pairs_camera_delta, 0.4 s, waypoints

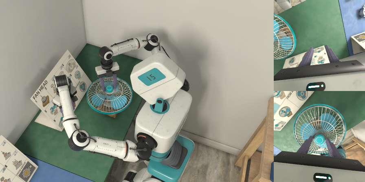R -166 -21 1801, 1 71 70, 93 -26 26, 62. L -377 113 1652, -5 61 79, -55 64 -54, 54. Base. Camera 1622, 5 -61 -79

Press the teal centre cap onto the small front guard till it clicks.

R: position x=+22 y=-59 z=+16 rotation rx=+1.7 ry=-0.5 rz=+0.5 | L: position x=+0 y=+0 z=+0 | base forward=+0 left=+0 turn_left=+0.0
